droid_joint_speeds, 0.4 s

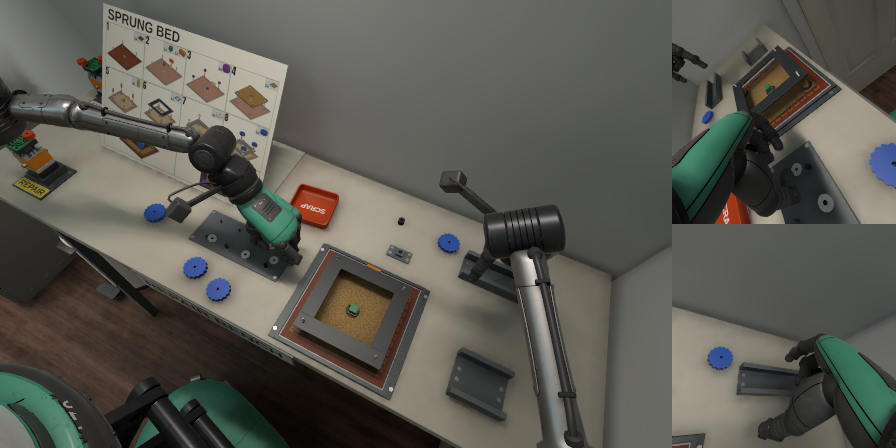R joints 95 47 -81 84 60 -72 51, 647 -243 107, 0 0 -100, 98 -19 0, 58, tips 15 -3 124, 15 97 125, 6 44 74, -10 40 66, -22 39 60. L joints 98 51 -99 110 106 -49 -28, 440 60 28, -3 -1 -100, -17 98 0, 14, tips 17 -26 106, 17 -68 108, 6 -43 75, -10 -40 66, -22 -39 59. Torso joints 251. Base. Camera 257 -211 603, 45 34 -83, 65 -76 4

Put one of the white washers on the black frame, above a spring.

[0.00, 0.00, 0.00, 0.00, 0.00, 0.00, 0.00, 0.39, 0.000, 0.000, 0.000, 0.000, 0.000, 0.000, 0.000, 0.000, 0.000, 0.000, 0.000, 0.000, 0.000, 0.000, 0.000, -0.05, 0.00, 0.05, -0.04, 0.09, -0.08, -0.31, 0.85, 0.000, 0.000, 0.000, 0.000, 0.000, 0.000, 0.000, 0.000, 0.000, 0.000, 0.000, 0.000, 0.000, 0.000, 0.000, 0.000, 0.000, 0.000, 0.000]
